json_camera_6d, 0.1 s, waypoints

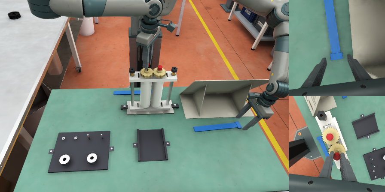R 12 -147 836, -4 67 74, -44 66 -61, 21. L 528 142 993, -23 67 71, -13 -74 66, 66. Base. Camera 1602, 4 -67 -74
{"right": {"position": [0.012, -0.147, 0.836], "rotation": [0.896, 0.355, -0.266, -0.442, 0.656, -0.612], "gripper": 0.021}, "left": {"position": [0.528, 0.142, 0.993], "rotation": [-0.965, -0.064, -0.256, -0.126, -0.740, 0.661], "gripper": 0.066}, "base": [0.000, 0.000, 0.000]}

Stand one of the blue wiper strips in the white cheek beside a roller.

{"right": {"position": [0.014, -0.139, 0.842], "rotation": [0.893, 0.361, -0.270, -0.448, 0.652, -0.611], "gripper": 0.000}, "left": {"position": [0.527, 0.152, 1.004], "rotation": [-0.963, -0.067, -0.260, -0.127, -0.738, 0.662], "gripper": 0.066}, "base": [0.000, 0.000, 0.001]}
